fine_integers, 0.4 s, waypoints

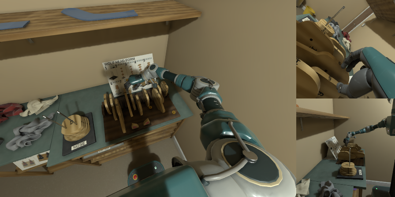R 629 -78 175, 20 40 -89, 0 91 41, 33, tips 15 23 124, 24 71 125, 6 71 125, -10 40 66, -21 39 60. Base. Head -20 53. Camera 124 -30 719, 56 -20 -80, -34 -94 0
62889,-7781,17454,554,28798,6140,3311,1489,2276,12418,2369,7078,12506,598,7095,12486,-995,4032,6610,-2121,3944,6003,0,0,0,-3512,9303

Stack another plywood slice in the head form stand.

62889,-7805,13565,561,28798,6123,3336,1500,2252,12420,2367,7084,12504,595,7101,12482,-996,4031,6660,-2100,3946,6015,-1,-13,0,-3496,9289
